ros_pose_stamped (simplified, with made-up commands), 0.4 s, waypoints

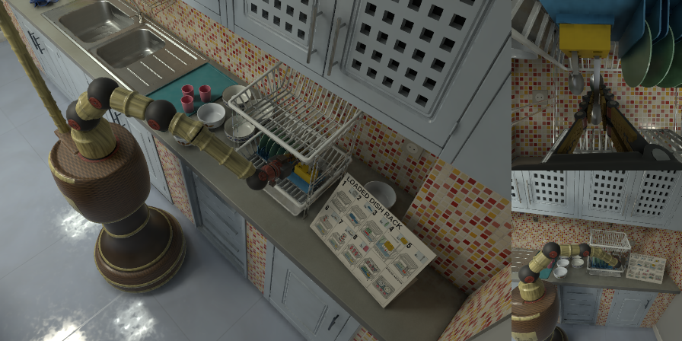R 610 -683 203, 97 -1 -26, -1 100 -5, 12. Base. Camera -260 -1282 1424, 43 44 -79, 71 -70 0
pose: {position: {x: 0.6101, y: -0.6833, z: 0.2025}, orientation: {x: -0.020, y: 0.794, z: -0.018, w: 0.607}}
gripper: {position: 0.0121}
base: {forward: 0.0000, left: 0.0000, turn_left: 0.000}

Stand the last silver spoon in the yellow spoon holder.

pose: {position: {x: 0.6077, y: -0.6837, z: 0.1894}, orientation: {x: -0.020, y: 0.794, z: -0.018, w: 0.607}}
gripper: {position: 0.0004}
